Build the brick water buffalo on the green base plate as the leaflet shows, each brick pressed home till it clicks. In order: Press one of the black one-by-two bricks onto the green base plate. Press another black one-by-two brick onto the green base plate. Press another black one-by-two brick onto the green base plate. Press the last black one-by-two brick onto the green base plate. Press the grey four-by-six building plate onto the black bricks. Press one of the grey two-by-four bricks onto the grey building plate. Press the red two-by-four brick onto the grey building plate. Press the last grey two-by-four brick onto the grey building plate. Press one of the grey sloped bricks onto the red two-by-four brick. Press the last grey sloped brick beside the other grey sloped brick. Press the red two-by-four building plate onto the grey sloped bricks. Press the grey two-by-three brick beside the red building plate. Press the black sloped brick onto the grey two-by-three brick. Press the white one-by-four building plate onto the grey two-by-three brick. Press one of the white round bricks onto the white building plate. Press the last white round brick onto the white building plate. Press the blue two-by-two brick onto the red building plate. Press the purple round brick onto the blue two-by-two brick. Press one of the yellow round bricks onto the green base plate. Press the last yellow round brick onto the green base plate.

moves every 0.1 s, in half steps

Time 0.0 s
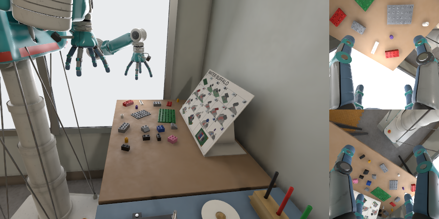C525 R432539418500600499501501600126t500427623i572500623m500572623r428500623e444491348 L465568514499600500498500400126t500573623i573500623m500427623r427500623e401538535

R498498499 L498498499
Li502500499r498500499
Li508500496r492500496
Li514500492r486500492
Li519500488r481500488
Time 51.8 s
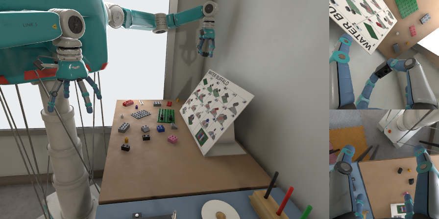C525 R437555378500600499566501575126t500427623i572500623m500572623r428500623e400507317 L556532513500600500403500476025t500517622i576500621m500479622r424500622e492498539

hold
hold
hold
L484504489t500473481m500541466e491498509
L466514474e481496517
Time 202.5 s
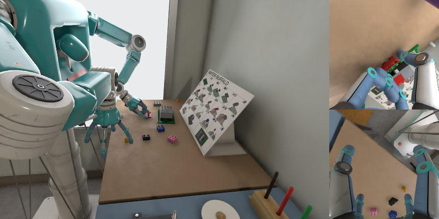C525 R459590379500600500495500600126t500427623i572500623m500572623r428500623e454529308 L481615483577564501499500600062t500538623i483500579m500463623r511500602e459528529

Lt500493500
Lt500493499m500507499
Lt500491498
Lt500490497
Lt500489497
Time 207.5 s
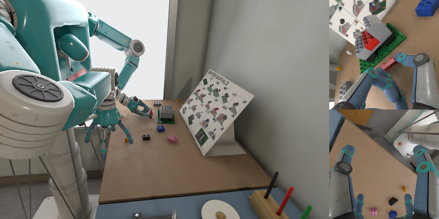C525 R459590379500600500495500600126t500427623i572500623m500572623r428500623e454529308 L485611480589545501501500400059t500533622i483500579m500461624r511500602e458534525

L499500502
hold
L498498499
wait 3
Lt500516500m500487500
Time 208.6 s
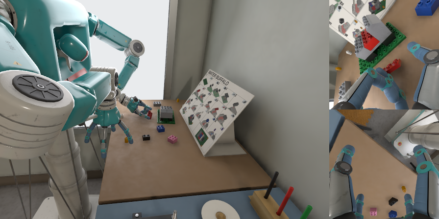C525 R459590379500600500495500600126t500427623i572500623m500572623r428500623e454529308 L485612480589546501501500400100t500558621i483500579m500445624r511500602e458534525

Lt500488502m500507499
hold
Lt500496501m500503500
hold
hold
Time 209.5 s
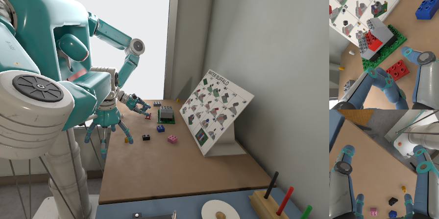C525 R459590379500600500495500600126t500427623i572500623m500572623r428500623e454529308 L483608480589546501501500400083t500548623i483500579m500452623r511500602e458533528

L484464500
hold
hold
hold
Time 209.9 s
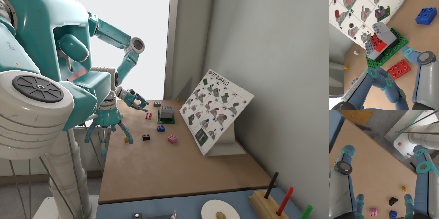C525 R459590379500600500495500600126t500427623i572500623m500572623r428500623e454529308 L481603480589546501501500400083t500548623i483500579m500452623r511500602e457532530

L494484506499490502500
L492468514498478508500
L503464520498466515500
L518464521496456519500
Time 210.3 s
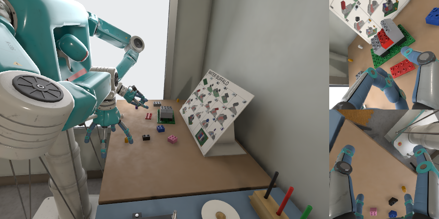C525 R459590379500600500495500600126t500427623i572500623m500572623r428500623e454529308 L481598483585551513516499401083t500548623i483500579m500452623r511500602e457530532

L525466521494452519500
L523470520494450519500
L521474521492450518500
L520474518490452517500
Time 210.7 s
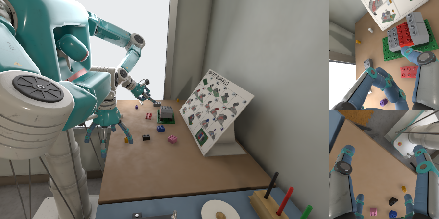C525 R459590379500600500495500600126t500427623i572500623m500572623r428500623e454529308 L485592488566564539551500414083t500548623i483500579m500452623r511500602e458527533

L522476519487452516500
L522478519485452515500
L519482520485452515500
L518484521483452514500e506480501
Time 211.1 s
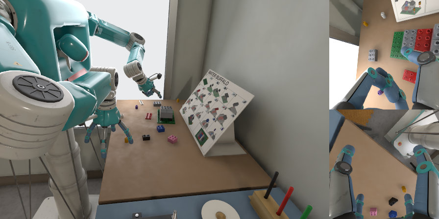C525 R459590379500600500495500600126t500427623i572500623m500572623r428500623e454529308 L490588493541575552579499438083t500548623i483500579m500452623r511500602e458526534

L516490525483450511500e512462502
L514498524482450508500e507474504
L507510520482452508500
L501520514481452505500
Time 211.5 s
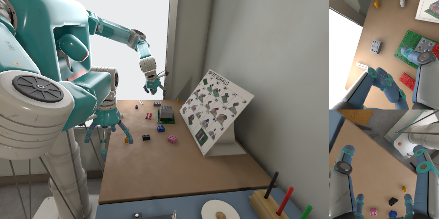C525 R459590379500600500495500600126t500427623i572500623m500572623r428500623e454529308 L492589498515584552596500472083t500548623i483500579m500452623r511500602e459522535

L496524507480452503500
L495524502478452502500
L497522494479452500500
L499520486480452498500
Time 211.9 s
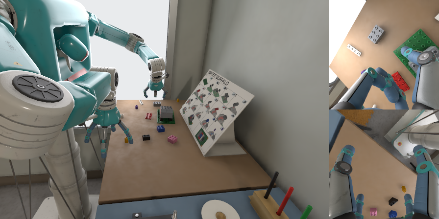C525 R459590379500600500495500600126t500427623i572500623m500572623r428500623e454529308 L491594498497592540600500509083t500548623i483500579m500452623r511500602e456527536

L502512476480452496500
L505506471481450494500
L508500470482450492500
L508496470480452491500
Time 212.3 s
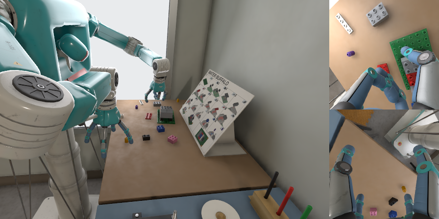C525 R459590379500600500495500600126t500427623i572500623m500572623r428500623e454529308 L492597492489596525591500541083t500548623i483500579m500452623r511500602e454532535

L509492468481452489500
L508492465484452487500
L508494461485452485500
L510496457485452485500
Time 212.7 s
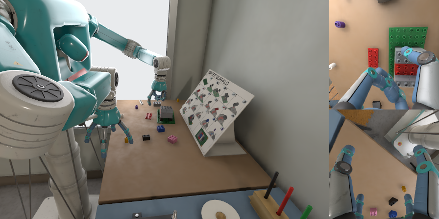C525 R459590379500600500495500600126t500427623i572500623m500572623r428500623e454529308 L494596485492599509571500571083t500548623i483500579m500452623r511500602e452535535

L510498462489460487500
L509502468492468489500
L504502480497482494500
L499500493499494497500
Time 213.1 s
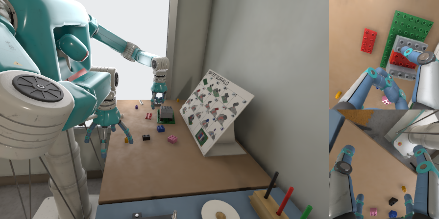C525 R459590379500600500495500600126t500427623i572500623m500572623r428500623e454529308 L497597476500600500548500588083t500548623i483500579m500452623r511500602e451539533

hold
hold
hold
Le509480505
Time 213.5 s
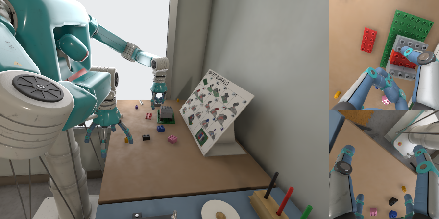C525 R459590379500600500495500600126t500427623i572500623m500572623r428500623e454529308 L496597476500600500547500588083t500548623i483500579m500452623r511500602e451539533

Le517460510
L500496500e522452510
Le521454507
Le519456504
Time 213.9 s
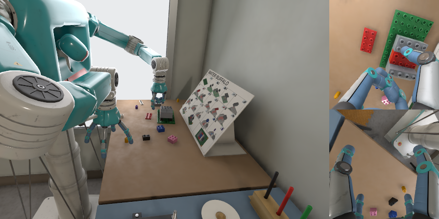C525 R459590379500600500494500600126t500427623i572500623m500572623r428500623e454529308 L497597476500600500547500588083t500548623i483500579m500452623r511500602e456530535

hold
Le504488500
hold
hold
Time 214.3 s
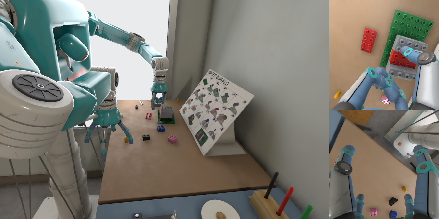C525 R459590379500600500495500600126t500427623i572500623m500572623r428500623e454529308 L497597476500600500547500588083t500548623i483500579m500452623r511500602e457526535

hold
L488500493500476500500
L480502487500450500500
L477504485500440500500
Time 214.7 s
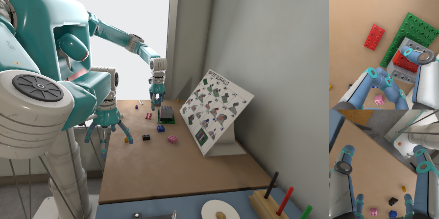C525 R459590379500600500495500600126t500427623i572500623m500572623r428500623e454529308 L494597475500600500525500597083t500548623i483500579m500452623r511500602e457527535

L480504487500440500500
L484506489500440500500
L483506490499440502500
L485504489500440500500
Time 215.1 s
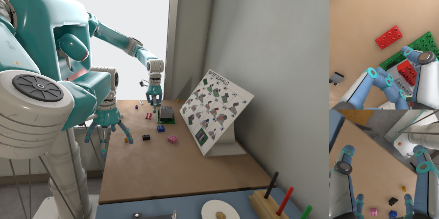C525 R459590379500600500495500600126t500427623i572500623m500572623r428500623e454529308 L490599472500600500480500598083t500548623i483500579m500452623r511500602e455532534

L484504491500440500500
L484506491500440500500
L485506494500440500500
L485504494500440500500
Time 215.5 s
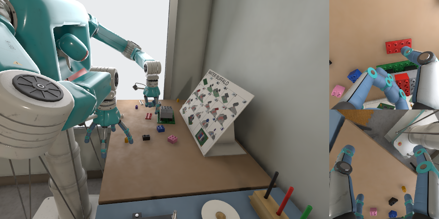C525 R459590379500600500495500600126t500427623i572500623m500572623r428500623e454529308 L487601471500600500439500579083t500548623i483500579m500452623r511500602e453537533

L485502494500440500500
L484502496500440500500e490516501
L484502496498440499500
L485502498500440500500
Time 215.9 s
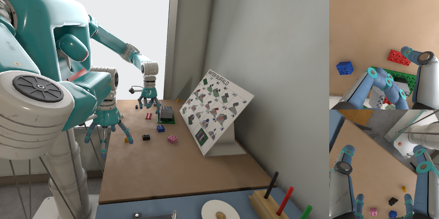C525 R459590379500600500494500600126t500427623i572500623m500572623r428500623e454529308 L485602470500600500413500549083t500548623i483500579m500452623r511500602e450541533

L482500499499440502500
L484498500500440500500
L483498502500440500500
L484498505500440500500
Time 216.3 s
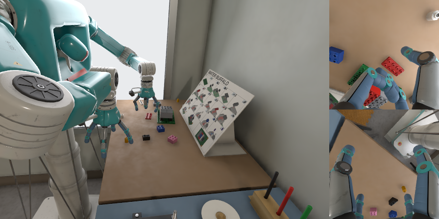C525 R459590379500600500495500600126t500427623i572500623m500572623r428500623e454529308 L481602470500600500400500506083t500548623i483500579m500452623r511500602e446546533

L484498507500440500500
L486498508500440500500
L489500512500440500500
L494500515500440500500
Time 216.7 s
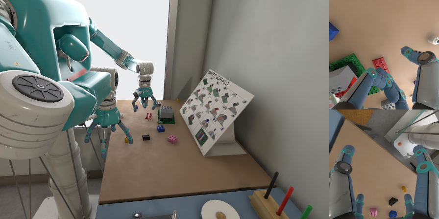C525 R459590379500600500495500600126t500427623i572500623m500572623r428500623e454529308 L478602472500600500410500456083t500548623i483500579m500452623r511500602e441551534

L500500516500442500500
L505500516500442500500
L507500516500440500500
L509500517500440500500e487512499
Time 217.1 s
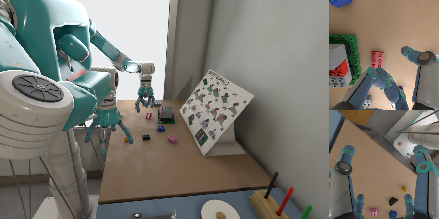C525 R459590379500600500495500600126t500427623i572500623m500572623r428500623e454529308 L479603475500600500434500425083t500548623i483500579m500452623r511500602e437555533

L511502517500440500500e488510498
L513502518500440500500
L511504517500442500500
L510510515500446500500
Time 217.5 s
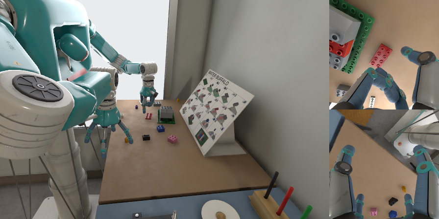C525 R459590379500600500495500600126t500427623i572500623m500572623r428500623e454529308 L482604479500600500479500402083t500548623i483500579m500452623r511500602e434557532

L508516511500454500500
L503510506500474500500
hold
hold
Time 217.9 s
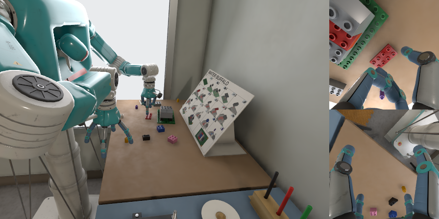C525 R459590379500600500495500600126t500427623i572500623m500572623r428500623e454529308 L483606481499600500495500400083t500548623i483500579m500452623r511500602e432560531

L500498500501500498500
hold
hold
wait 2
Lt500487500i502500510m500513500r494500508
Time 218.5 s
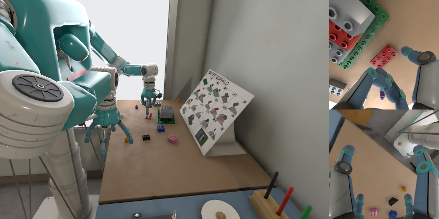C525 R459590379500600500495500600126t500427623i572500623m500572623r428500623e454529308 L484606481500600500495500400083t500548623i483500579m500452623r511500602e432560531

Li506500514r487500512
Li507500514r486500512
Li508500514r485500511
Li509500513r484500509
